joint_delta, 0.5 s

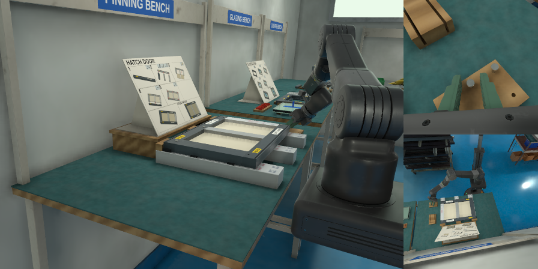R joints 72 76 36 50 41 106, 385 -756 826, 64 -35 -68, -48 -88 0, 26. Torso joints 483. Base. Camera 56 779 1202, 44 -86 -28, -88 -47 4

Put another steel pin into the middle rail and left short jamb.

R499505496504497496500
